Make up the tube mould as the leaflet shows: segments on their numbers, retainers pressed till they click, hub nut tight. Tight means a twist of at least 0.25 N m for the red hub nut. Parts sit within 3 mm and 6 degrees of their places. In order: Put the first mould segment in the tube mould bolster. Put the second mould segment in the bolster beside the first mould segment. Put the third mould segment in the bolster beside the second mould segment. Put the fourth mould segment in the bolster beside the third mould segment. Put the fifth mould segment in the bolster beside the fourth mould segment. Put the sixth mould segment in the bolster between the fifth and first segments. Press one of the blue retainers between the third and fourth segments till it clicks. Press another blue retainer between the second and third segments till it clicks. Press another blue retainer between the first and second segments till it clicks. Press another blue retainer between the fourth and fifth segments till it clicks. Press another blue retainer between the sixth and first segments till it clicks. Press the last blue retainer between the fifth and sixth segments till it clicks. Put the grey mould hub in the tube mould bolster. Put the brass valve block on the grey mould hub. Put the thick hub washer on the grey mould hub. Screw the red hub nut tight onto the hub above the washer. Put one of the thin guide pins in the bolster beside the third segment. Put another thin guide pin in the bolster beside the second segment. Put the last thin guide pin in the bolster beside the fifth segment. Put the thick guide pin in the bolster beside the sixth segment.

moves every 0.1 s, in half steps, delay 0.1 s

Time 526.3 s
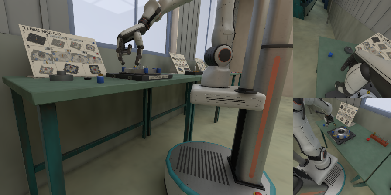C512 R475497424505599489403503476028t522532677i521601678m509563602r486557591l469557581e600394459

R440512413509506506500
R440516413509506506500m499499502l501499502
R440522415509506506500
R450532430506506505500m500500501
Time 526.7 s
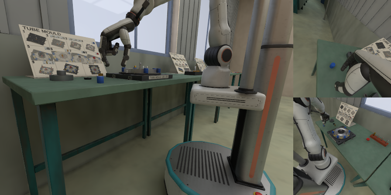C512 R462500405503600498402502480028t522532677i522601678m509562605r486557594l470556584e584396453

R466536450503504505500
R483522475t499500500
hold
R502500503
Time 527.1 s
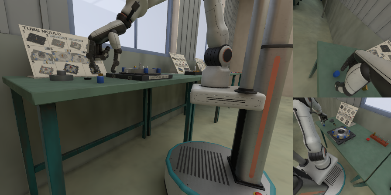C512 R455505395501600501402501482028t522532677i522601678m509562605r486557594l470556584e573400446

hold
hold
hold
R490512492500502500500t500503500i500498500
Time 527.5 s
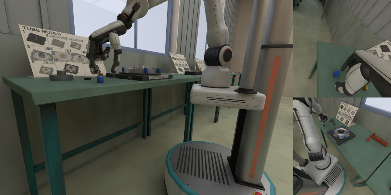C512 R455506396501600500402501482028t521532677i522601678m509562605r486557594l470556584e573399446

R479524483502502499500t500505500i500495500
R483532485t500505500
R491530494t500504500i500495500
R498522501t500504500i500495500
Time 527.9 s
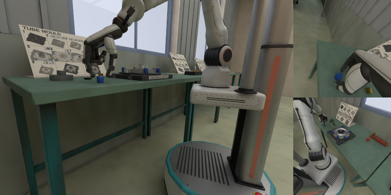C512 R451511393502600501401502483021t521537677i522597678m509562605r486557594l470556584e568402444

R501514502t500504500i500495500
Rt500504500i500495500
R503502501t500504500i500495500
Rt500504500i500495500
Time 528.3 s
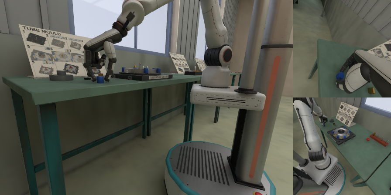C512 R451514393501600501401501483014t522542677i522591678m509562605r486557594l470556584e566403443

Rt500504500i500495500
Rt500500499i500498500
Rt500505498i500493498m500500499r500500499l500500499
Rt501511497i502488496m500499495r500500496l500500496
Rt501515496i502485495l501501496
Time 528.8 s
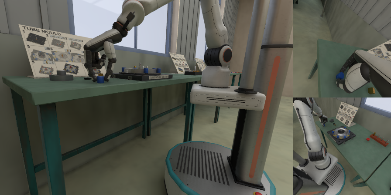C512 R451514393501600501401501483010t522543676i522588678m509562605r486557594l470556584e566403443

R501494502t501515496i502487496m500500495r500500496l501501496
R503486505500502500500t501515496i502487496m500500495r500500496l501501497
R507464522500508500500r500500496l501501497
R513444544500516500500m500500496r500501496l500501497
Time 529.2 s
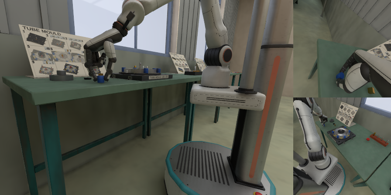C512 R451513393501600501401501484009t522544676i522586678m509562599r486557588l470557579e567402443

R522440575498528501500m500500496r500501496l500501497
R531450602500538500500
R535464619502544499500m500500496r499501496l500501497
R535472622502546499500
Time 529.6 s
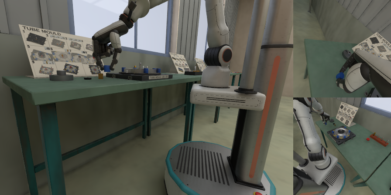C512 R455502408501600500400501504009t522544676i522586678m510562594r486558584l470558575e577398449

R534480624502546499500m500501497r499501497l500501498
R535484626503548498500
R536490623503548498500m500502498r500502499
R534498617503544498500
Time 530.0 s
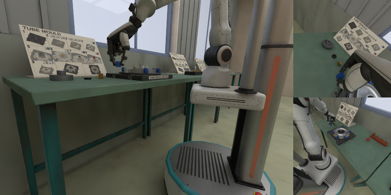C512 R463497435500600499408501538009t522544676i522586678m510563590r486559580l469559572e588395455

R526512591503534498500
R517524561503522498500
R509520530504512499500
hold
